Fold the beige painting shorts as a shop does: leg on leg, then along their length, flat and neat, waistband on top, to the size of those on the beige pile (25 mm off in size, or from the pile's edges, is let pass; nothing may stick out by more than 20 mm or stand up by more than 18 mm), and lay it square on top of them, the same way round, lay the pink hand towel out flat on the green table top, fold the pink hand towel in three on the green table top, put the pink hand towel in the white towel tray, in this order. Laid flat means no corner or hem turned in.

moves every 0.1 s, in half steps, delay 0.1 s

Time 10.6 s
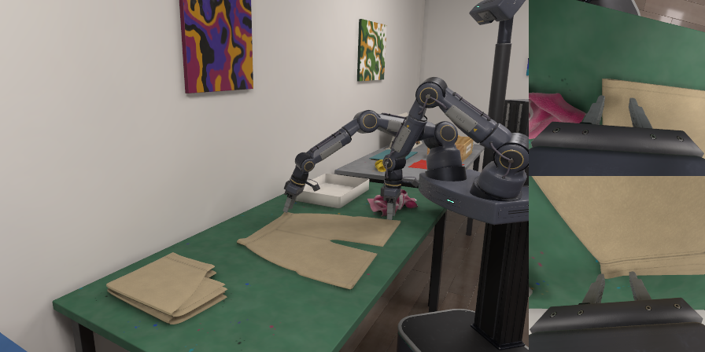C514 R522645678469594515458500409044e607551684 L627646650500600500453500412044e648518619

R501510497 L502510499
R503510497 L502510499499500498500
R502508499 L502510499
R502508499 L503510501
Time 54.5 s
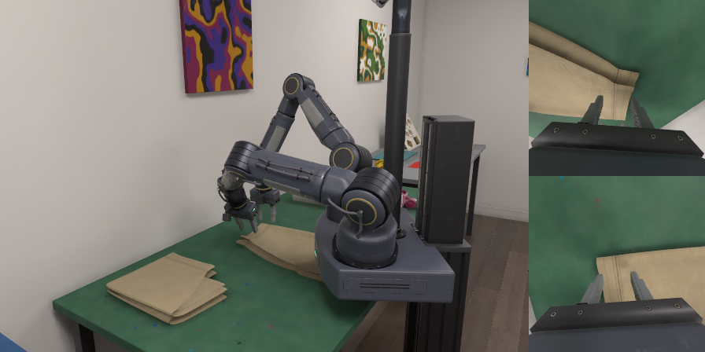C514 R499641634505599509586500449049e531513622 L483640607524588540414500550049e487555514

hold
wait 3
L500496496
hold
L501498497
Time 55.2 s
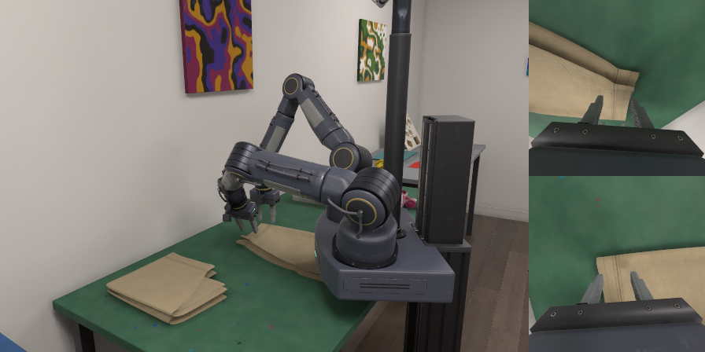C514 R499642634505599509586500449049e530513622 L483640607524588540414500551049e487556514

hold
hold
R503508501 L505510502
R504520505 L509524507
R503526507500498500500 L512530508500498500500
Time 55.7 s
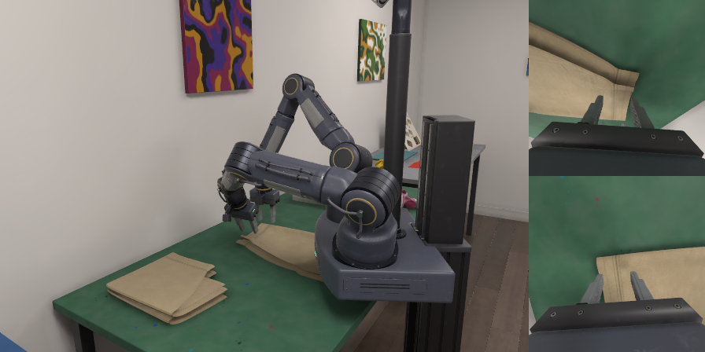C514 R499642634505599509586500449049e530513623 L483641607524588540414500551049e487556514

R502526506 L511526506
R503520503501498502500 L508518503
R502514499 L504514500
R501510497 L502510499
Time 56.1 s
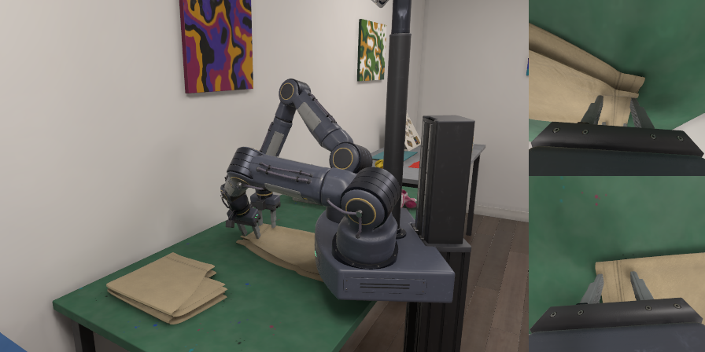C514 R499647635505599509587500450049e527517624 L485647609524588540413500550049e488560517

R502510499 L502508499
R502506499
L504502498
R501498497
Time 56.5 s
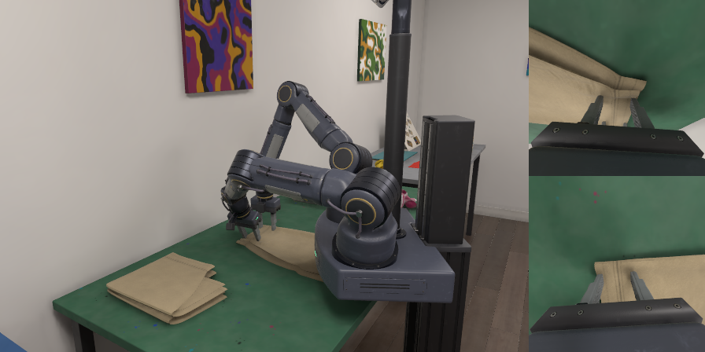C514 R499650636505599509587500450048e525519625 L485649609524588541413500550049e488562517

hold
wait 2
L502498499
R501502497 L503502501
R502504499 L504504500
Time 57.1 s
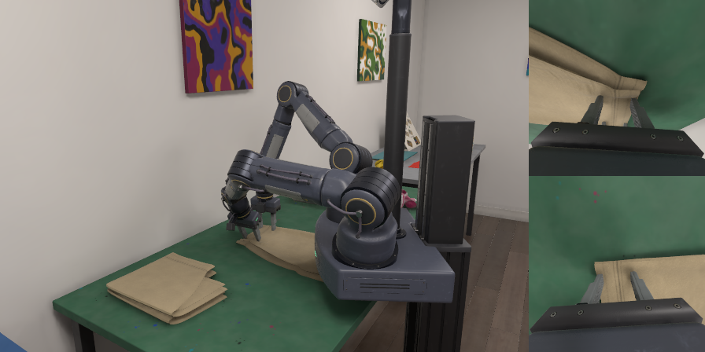C514 R499650636505599509587500450048e525519625 L485650610523588541413500550049e488562517

R502504499 L503504501
R504504498 L503504501
L504504500
R502502499 L504504500
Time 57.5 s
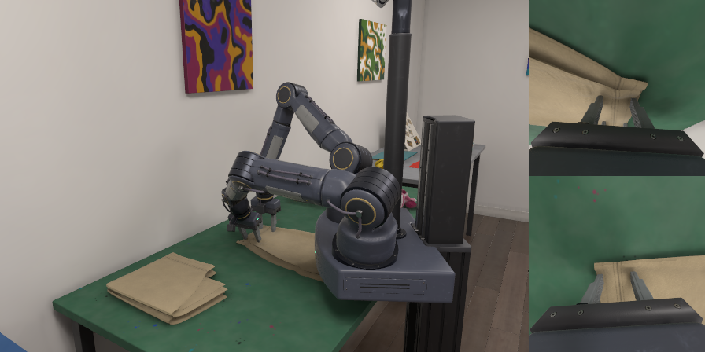C514 R499652636505599509587500450048e525520625 L486651610523588541413500550049e488563518

hold
R502502499
R502504499 L504504498
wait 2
R504502498502500499495 L504504498500500500494
R507502495 L507506497
R508504494500500500490 L509506496499500498490
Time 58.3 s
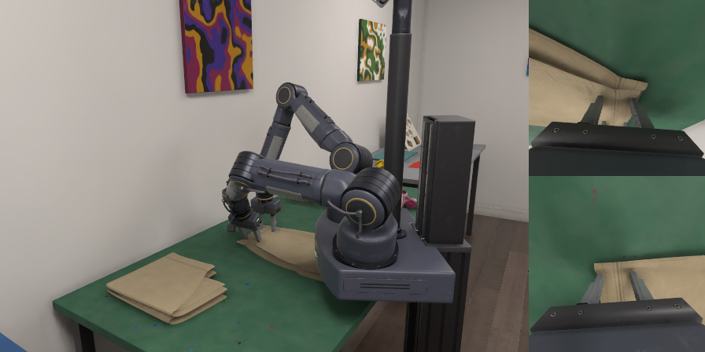C514 R499652636505599509587500450048e524520625 L486651610523588541413499550049e489563518

R509504496500500500490 L508504494
R507502497500500500490 L510504493499500498494
R505502496 L510506493
R505504496501500502495 L508506494500502500495
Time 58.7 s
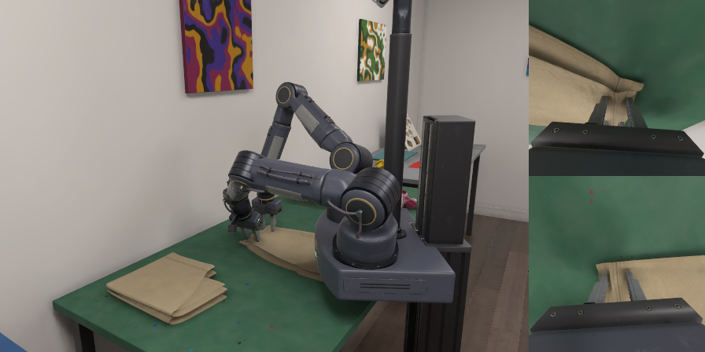C514 R501652635505599509587500450034e524520625 L487651610523588541413500549034e488562518

R507502495 L508506494
R507504497500500500493 L510506493497500499494
R508504494 L510506493
R508504494502500499495 L510506493499500498495
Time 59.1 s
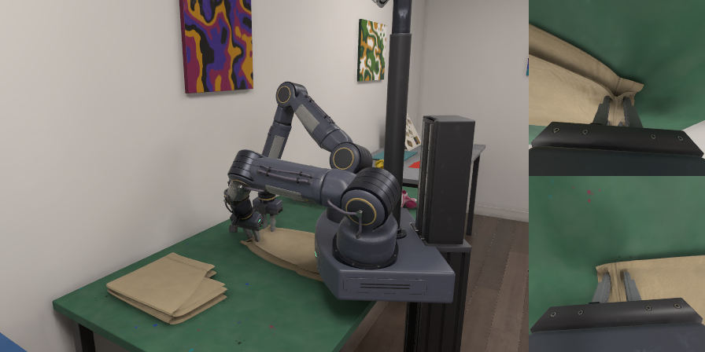C514 R501652634505599509587501451023e524519624 L488651610523588542413499550024e488562518

L510508493
R507504497500500500493 L509508492498500501494
R509504496 L509508492
R509504496500502500495 L510508493497502499495
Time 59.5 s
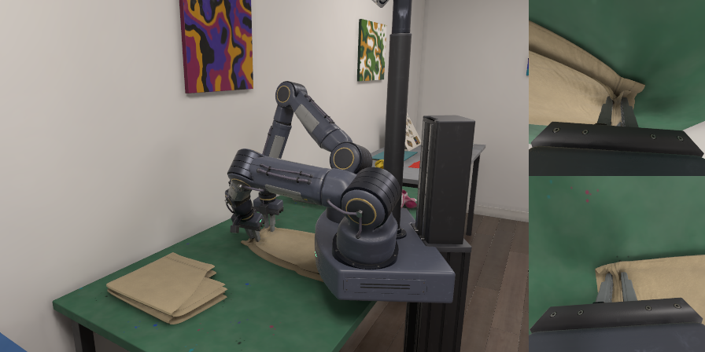C514 R502652634505599510587501451015e524519624 L488651609523588542413499549015e488561517

R509504496 L509508492
R509504496499500498494 L509508492499500498494
R508504494499500498494 L509508492499500498494
R507504497500500500495 L508508494497502499495
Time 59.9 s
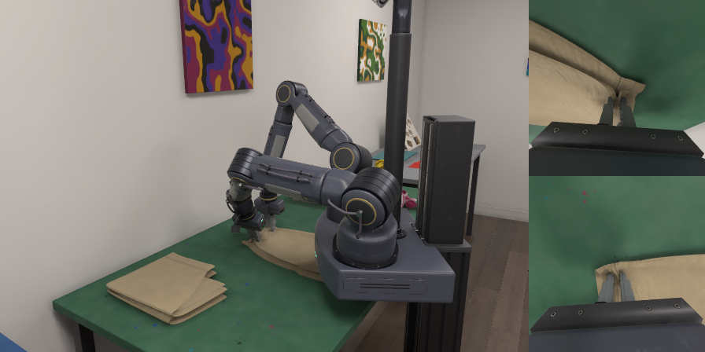C514 R503651633505599509587500450010e524518623 L489651609523588542413499549010e488560517

R506504498500500500495 L507508495497502499495
R506504498502500499495 L507506495498500501495
hold
hold
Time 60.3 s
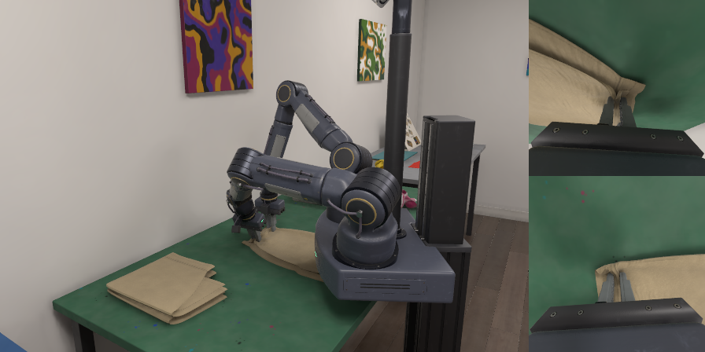C514 R503651633505599509587500450010e524518623 L490651609523588542413500550010e488560517

L505508496
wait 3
R504502498
hold
hold
R504494498501500502500 L507498495500502500500
R504484498502500504500 L507488495501502502500
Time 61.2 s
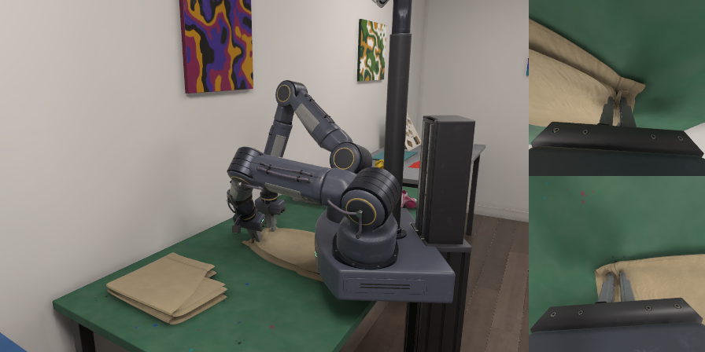C514 R504651633505599510587501450010e524518623 L490651608523588542413499549010e488560517

R506472498503500507500 L507474495502500506500
R507460497504500509500 L507460495504500509500
R507450495507500510500 L507450495505500511500
R507444495507500510500 L508444494505500511500
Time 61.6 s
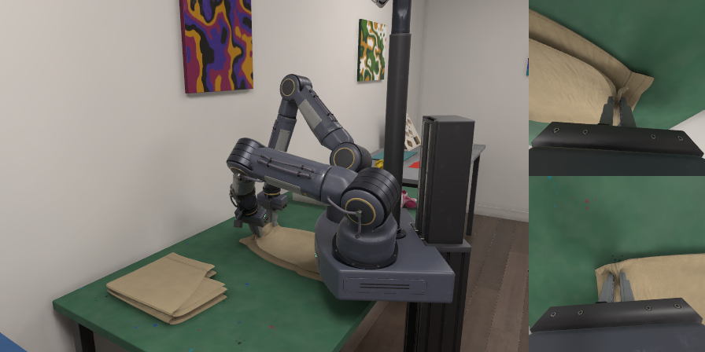C514 R504646633500599511587505450009e528513620 L491646608520588543413495550010e488554516

R510442493507500510500 L509442492507502510500
R512442493507500512500 L511442491507502510500
R513444490507500512500 L513444490507500512500
R515444489507500512500 L515444489507500512500
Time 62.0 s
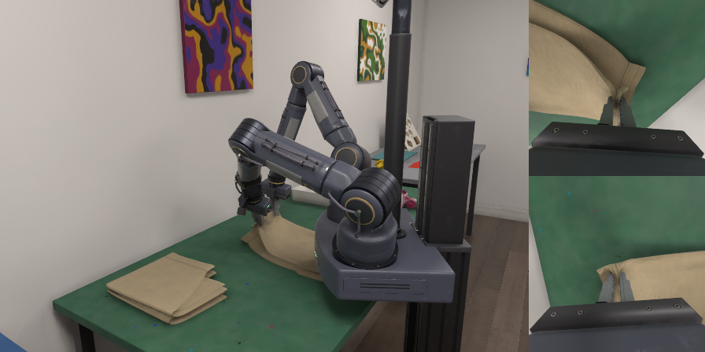C514 R506632631491598517586516451009e537502614 L493632606512587547415485550010e490541513

R517444488507500510500 L517444488507500510500
R517446488507500510500 L519446488505500511500
R519452488507500510500 L518452486505500511500
R517458488506500508500 L516458487506500508500
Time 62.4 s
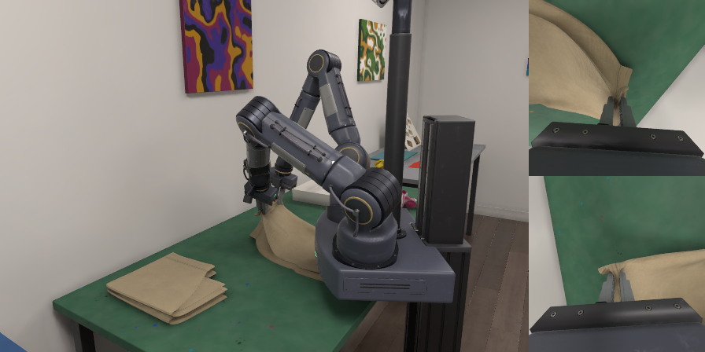C514 R510620629483596521584526452009e550494607 L497621604504586551416475549010e496527510

R513468490505500507500 L513466490505500507500
R508478492 L509478492
R505488496501500502500 L505490496501500502500
hold
